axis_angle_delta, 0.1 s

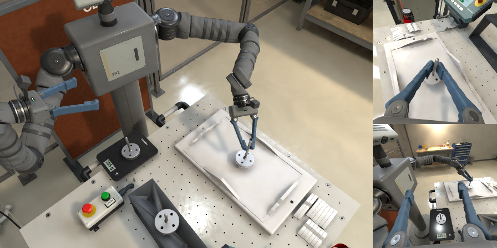R 343 -223 1317, -12 95 -29, 99 15 9, 124. L 652 221 1039, 72 -30 -63, -38 -92 0, 8. Camera 998 -283 1937, -50 33 -80, 55 83 0

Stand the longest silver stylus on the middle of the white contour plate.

left position: -0.1 0.0 -1.7; rotation: 0.02 0.34 0.94 0.5; gripper: 0.0
